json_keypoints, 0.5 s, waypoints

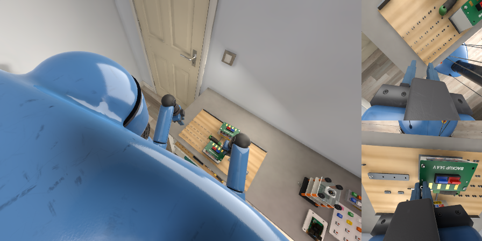R 415 -50 96, 0 0 -100, -24 97 0, 8. L 377 293 155, 20 -26 -95, -78 -62 0, 30. Base. Camera 79 43 874, 36 32 -88, 66 -75 0
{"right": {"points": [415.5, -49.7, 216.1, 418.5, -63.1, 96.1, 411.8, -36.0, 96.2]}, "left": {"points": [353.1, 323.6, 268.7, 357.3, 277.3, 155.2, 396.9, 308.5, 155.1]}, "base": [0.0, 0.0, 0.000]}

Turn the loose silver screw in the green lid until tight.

{"right": {"points": [414.9, -48.9, 215.9, 411.1, -58.8, 95.9, 419.4, -40.1, 95.8]}, "base": [0.0, -0.1, 0.000]}
